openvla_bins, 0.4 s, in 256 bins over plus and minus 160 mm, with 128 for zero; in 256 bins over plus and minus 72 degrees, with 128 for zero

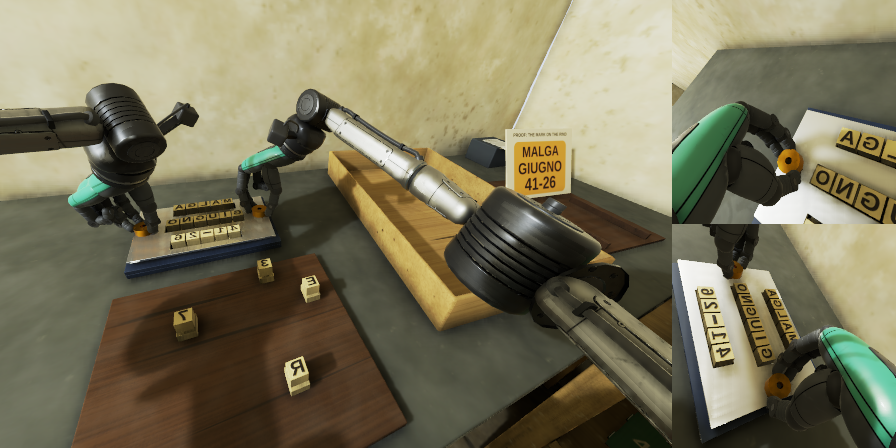R -154 -33 523, -14 88 46, -93 -27 23, 23, tips 15 26 124, 24 64 125, 6 65 125, -10 40 65, -22 39 59. L -331 1 445, -5 73 68, 96 23 -18, 22, tips 15 -28 124, 24 -66 125, 6 -65 125, -10 -40 64, -21 -39 58. Base. Head -13 14. Camera 329, 9 -81 -58

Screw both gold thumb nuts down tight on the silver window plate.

128 128 127 125 152 146 17 128 135 125 128 125 126 128 124 126 128 128 126 128 129 126 128 128 128 126 151 144 19 128 127 128 127 129 128 128 129 127 128 128 126 128 128 126 128 128 128 128 128
